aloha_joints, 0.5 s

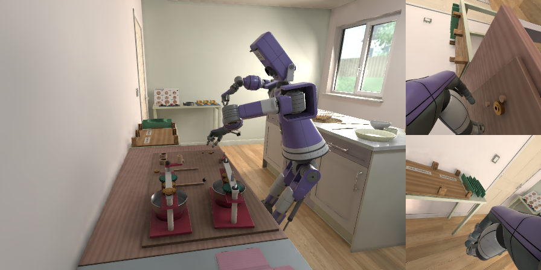R joints 84 107 -58 114 75 -67 44, 374 -520 274, 0 0 -100, 86 -50 0, 0, tips 15 42 124, 23 51 126, 6 51 125, -10 41 60. L joints 97 1 -112 101 21 -90 55, 469 -76 74, 49 51 -71, -71 70 0, 23, tips 15 -20 125, 15 -74 126, 6 -44 75, -10 -40 66. Torso joints 487. Base. Camera 390 1323 542, 9 -96 -28, -100 -9 0
[1.700, 0.025, -1.962, 1.770, 0.358, -1.568, 0.951, 0.24, 0.015, -0.020, 0.125, 0.015, -0.074, 0.126, 0.006, -0.044, 0.075, -0.010, -0.040, 0.066, 1.475, 1.866, -1.017, 1.993, 1.306, -1.166, 0.765, 0.00, 0.015, 0.042, 0.124, 0.023, 0.051, 0.126, 0.006, 0.051, 0.125, -0.010, 0.041, 0.060, 0.487, 0.000, 0.000, 0.000]

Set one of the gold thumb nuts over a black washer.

[1.676, 0.016, -1.983, 1.742, 0.333, -1.548, 0.968, 0.25, 0.015, -0.020, 0.125, 0.015, -0.074, 0.125, 0.006, -0.044, 0.075, -0.010, -0.040, 0.066, 1.477, 1.868, -1.015, 1.993, 1.309, -1.167, 0.764, 0.00, 0.015, 0.046, 0.123, 0.023, 0.049, 0.125, 0.006, 0.049, 0.125, -0.010, 0.041, 0.060, 0.486, 0.000, 0.000, 0.000]
